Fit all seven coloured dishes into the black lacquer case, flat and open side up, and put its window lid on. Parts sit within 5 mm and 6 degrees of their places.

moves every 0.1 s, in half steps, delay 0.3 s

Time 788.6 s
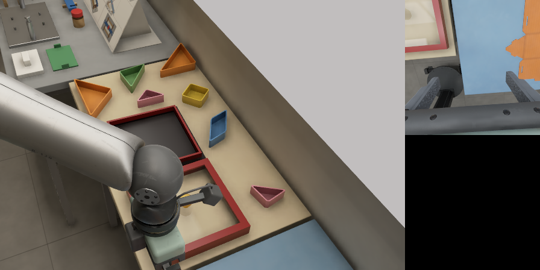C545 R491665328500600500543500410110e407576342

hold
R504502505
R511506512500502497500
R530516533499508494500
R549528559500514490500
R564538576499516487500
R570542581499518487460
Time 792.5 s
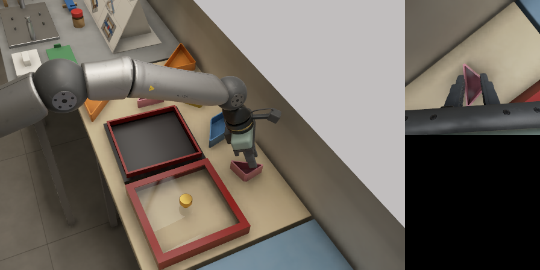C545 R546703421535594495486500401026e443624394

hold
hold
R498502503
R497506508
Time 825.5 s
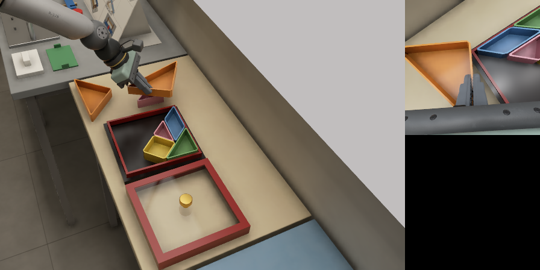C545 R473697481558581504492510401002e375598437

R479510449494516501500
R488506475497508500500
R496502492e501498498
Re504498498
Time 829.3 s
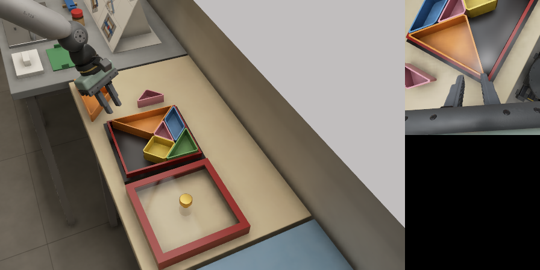C545 R447701466535593486441510420026e366592433

R431516557514532525500
R451516539509524518500
R472510522506514512500
R489502509504506505500
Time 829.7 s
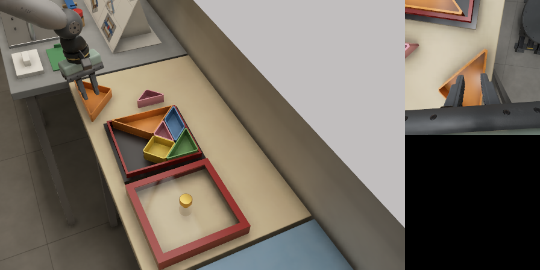C545 R427703482510599496417506444026e368592433

R496500502
hold
hold
R503506500
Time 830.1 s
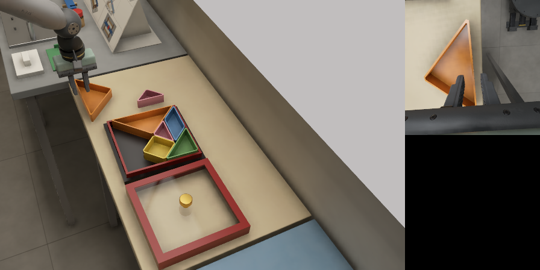C545 R420705488500600500411500455026e369594435

R503514500
R500520500
R500522500
R500518500
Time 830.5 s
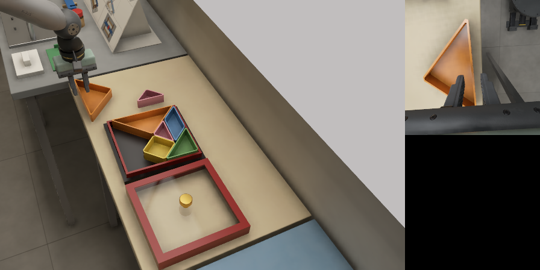C545 R420706488500600500411500455026e369594435

R500512500
R500508500
hold
R500502500
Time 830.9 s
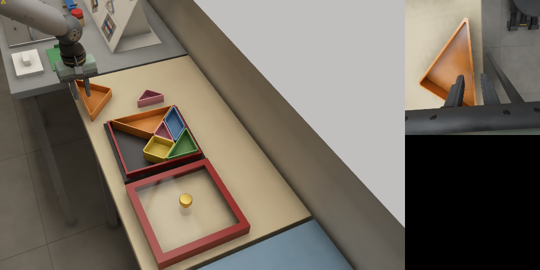C545 R420710488500600500411500455026e370596436

R500500500500500500474
hold
R500500500
hold
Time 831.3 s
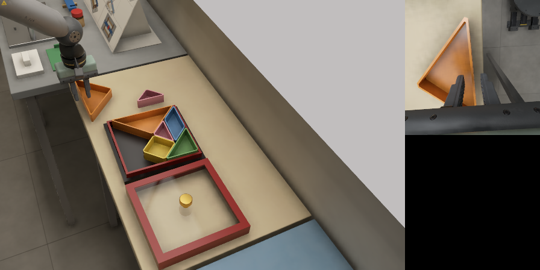C545 R420711488500600500411500455026e370597437

R500498500
R500484500
R500466500
R500452500
R501446498
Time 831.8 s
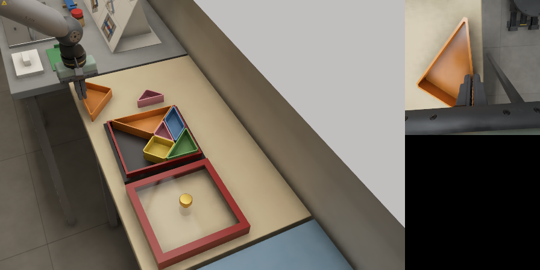C545 R420711488500600500411500455002e370597437

R508448489
R519456472
R537474447500502500500
R553488425500504500500
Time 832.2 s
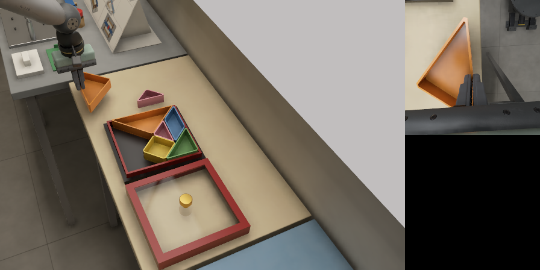C545 R420700487500600500411500455002e369592433

R563496413500504500500
R563500410499504502500
R563500410500504500500
R564502408498504499500
